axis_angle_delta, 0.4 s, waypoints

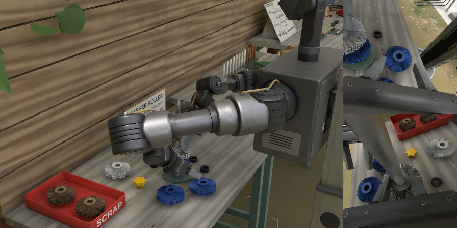R 476 78 133, 7 76 -64, 100 -9 0, 41. L 357 171 107, -25 -72 -64, -94 33 0, 66. Camera -326 1299 914, 51 -76 -41, -83 -56 0

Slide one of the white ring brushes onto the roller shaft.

right position: 0.0 0.0 -0.1; rotation: -0.72 0.67 0.14 0.1; gripper: 6.8
left position: 0.0 0.0 0.0
